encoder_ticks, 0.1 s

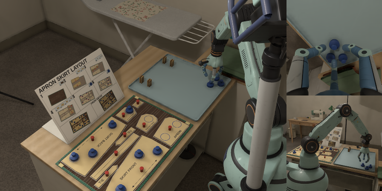R joints 46 38 96 9 41 7, 349 -382 72, -1 1 -100, 50 -86 -1, 50, tips 0 -33 147, 28 17 146, -29 17 147. Torso joints 260. Base. Camera -141 919 1126, 45 -60 -67, -80 -60 0
2566,2483,3137,2156,2512,2131,50,0,-33,147,28,17,146,-29,17,147,260,0,0,2048

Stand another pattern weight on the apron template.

2566,2486,3137,2154,2509,2132,50,0,-33,146,28,16,146,-30,17,147,260,0,0,2048
